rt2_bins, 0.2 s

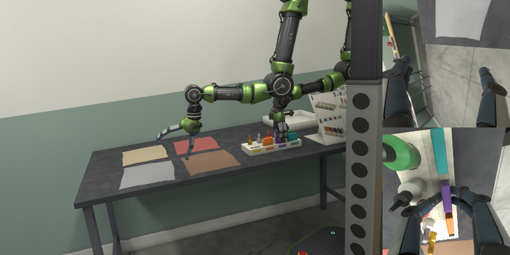R 297 98 863, -6 -2 -100, -93 36 5, 10, tips 0 -13 144, 12 14 146, -12 14 146. L 337 696 971, 34 62 -70, -33 -62 -71, 126, tips 0 75 145, 12 -74 147, -12 -74 147. Base. Camera -679 1208 1331, 83 -50 -25, -54 -84 -12

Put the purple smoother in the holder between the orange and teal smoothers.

0 128 128 126 128 128 128 255 128 128 128 128 128 128 128 128 128 128 128 128 128 128 128 0 128 128 128 128 128 128 128 128 128 128 128 128
